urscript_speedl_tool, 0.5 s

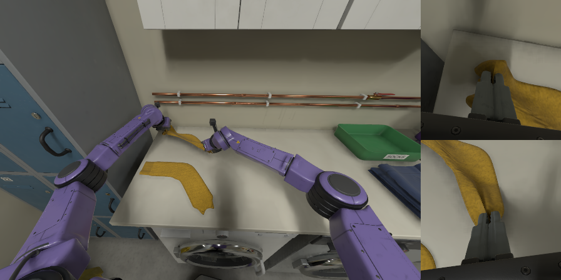R -20 483 533, -37 71 60, 85 0 52, 4. L -258 483 687, 3 78 62, 100 0 -5, 4. Base. Head 11 40. Camera 541, 0 64 77, 100 0 0

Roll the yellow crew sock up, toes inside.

speedl(in_tool([0.016, -0.038, -0.104, 0.00, 0.00, 0.00]), a=5) # right
rq_move(241) # right
speedl(in_tool([-0.005, 0.014, -0.112, 0.00, 0.00, 0.00]), a=5) # left
rq_move(241) # left
set_base([0.000, 0.000, 0.000])
set_head([0.00, 0.00])
